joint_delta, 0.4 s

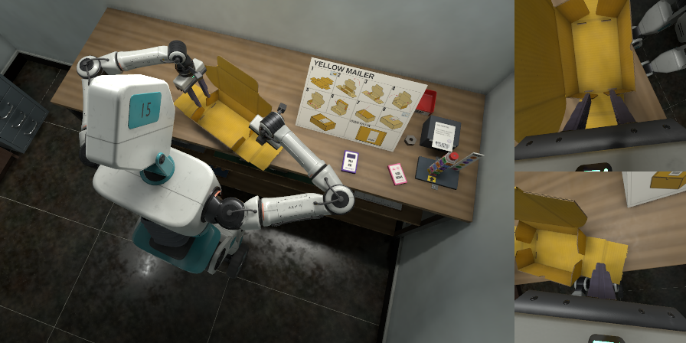R joints 99 63 -87 129 -84 80 -99, 385 -186 916, 17 22 -96, -23 -94 -25, 0. L joints 96 38 -90 96 -77 85 -44, 468 126 897, -4 -18 -98, -98 21 0, 46. Torso joints 281. Base. Camera -85 -419 2035, 29 17 -94, 41 -91 -4

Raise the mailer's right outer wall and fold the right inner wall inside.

R432686488532477450337500 L503500509480516516457544 B500500500
